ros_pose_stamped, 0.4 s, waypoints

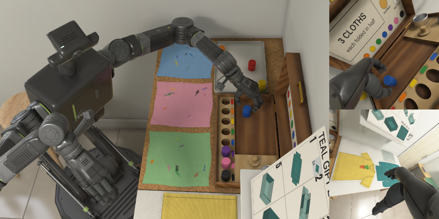R 476 -256 362, 0 0 -100, 100 0 0, 96, tips 15 -12 123, 21 106 124, 4 106 125, -13 107 122, -28 104 102. L 536 450 70, 0 0 -100, -97 -26 0, 52, tips 14 -13 125, 24 -80 126, 6 -81 126, -10 -40 66, -22 -39 59. Base. Camera 1087 -566 1433, -46 45 -77, 77 64 -8
right_pose: {position: {x: 0.4764, y: -0.2560, z: 0.3616}, orientation: {x: -0.707, y: -0.707, z: 0.001, w: 0.001}}
right_gripper: {position: 0.0960}
right_thumb: {thumb_x: 0.0149, thumb_y: -0.0120, thumb_z: 0.1231}
right_index: {index_x: 0.0211, index_y: 0.1056, index_z: 0.1242}
right_middle: {middle_x: 0.0039, middle_y: 0.1063, middle_z: 0.1253}
right_ring: {ring_x: -0.0126, ring_y: 0.1067, ring_z: 0.1216}
right_little: {little_x: -0.0281, little_y: 0.1044, little_z: 0.1022}
left_pose: {position: {x: 0.5363, y: 0.4500, z: 0.0703}, orientation: {x: -0.793, y: 0.609, z: 0.000, w: 0.003}}
left_gripper: {position: 0.0520}
left_thumb: {thumb_x: 0.0145, thumb_y: -0.0134, thumb_z: 0.1246}
left_index: {index_x: 0.0238, index_y: -0.0802, index_z: 0.1258}
left_middle: {middle_x: 0.0059, middle_y: -0.0807, middle_z: 0.1256}
left_ring: {ring_x: -0.0098, ring_y: -0.0398, ring_z: 0.0658}
left_little: {little_x: -0.0215, little_y: -0.0388, little_z: 0.0595}
base: {forward: 0.0000, left: 0.0000, turn_left: 0.000}

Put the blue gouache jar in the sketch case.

right_pose: {position: {x: 0.4762, y: -0.2558, z: 0.3617}, orientation: {x: -0.707, y: -0.707, z: 0.001, w: 0.001}}
left_pose: {position: {x: 0.5369, y: 0.4534, z: 0.0451}, orientation: {x: -0.769, y: 0.639, z: 0.000, w: 0.001}}
left_gripper: {position: 0.0523}
left_thumb: {thumb_x: 0.0146, thumb_y: -0.0131, thumb_z: 0.1247}
left_index: {index_x: 0.0238, index_y: -0.0804, index_z: 0.1258}
left_middle: {middle_x: 0.0059, middle_y: -0.0808, middle_z: 0.1255}
left_ring: {ring_x: -0.0099, ring_y: -0.0398, ring_z: 0.0657}
left_little: {little_x: -0.0213, little_y: -0.0388, little_z: 0.0595}
base: {forward: 0.0000, left: -0.0001, turn_left: 0.000}
